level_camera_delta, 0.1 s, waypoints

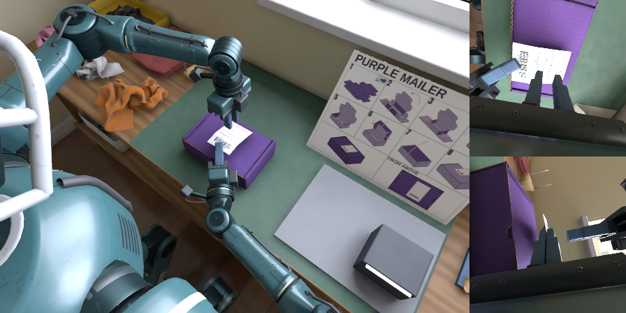R -66 642 419, -4 0 100, -1 -100 0, 0. L -31 595 473, 0 100 0, 61 -1 79, 18. Base. Camera 1480, -3 85 52, 100 4 0

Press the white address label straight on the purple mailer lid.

R507508499500500501499 L512516505499500499500 B500501500
